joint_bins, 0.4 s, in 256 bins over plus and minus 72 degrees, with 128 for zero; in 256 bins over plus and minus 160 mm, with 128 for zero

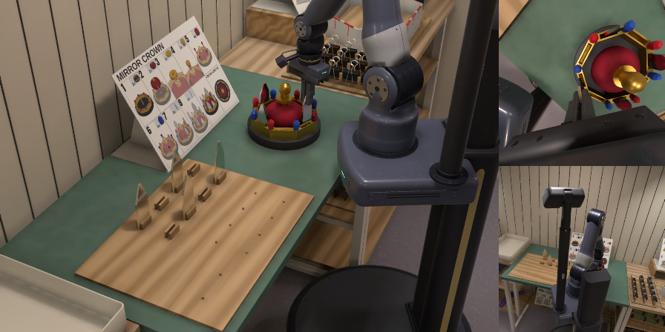R joints 50 22 124 0 34 -89, 235 -209 143, -1 0 -100, 63 -78 0, 4. Torso joints 578. Base. Camera 455 1448 1119, -3 -81 -59, -100 4 -1

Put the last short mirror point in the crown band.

127 130 128 128 126 129 0 128 128 128 128
